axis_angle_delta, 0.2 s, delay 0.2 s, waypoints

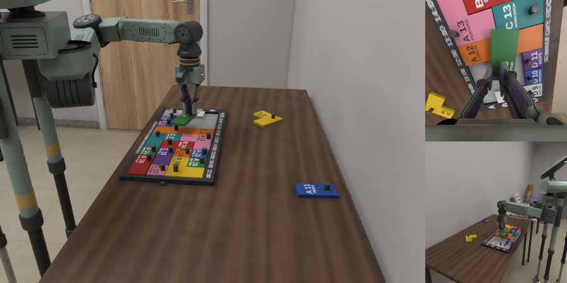R 555 174 80, 0 -1 -100, -87 49 -1, 12. Base. Camera 452 -954 517, 14 89 -44, 99 -15 1

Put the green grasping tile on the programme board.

position: -1.3 6.6 -0.6; rotation: 0.04 0.01 1.00 12.8; gripper: 0.0
base: 0.0 0.0 0.0
